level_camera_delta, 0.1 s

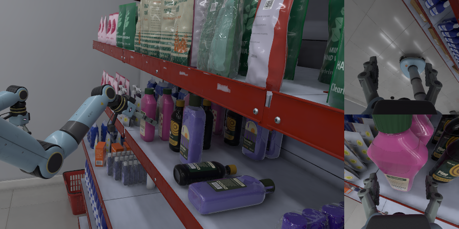R -83 337 1146, 62 53 58, 68 0 -73, 104. L -644 513 1232, 0 100 0, 92 0 -38, 104. Camera 1546, 2 26 97, 100 -7 0

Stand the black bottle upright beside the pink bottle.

R490501453499499504500 L500500500500500500500
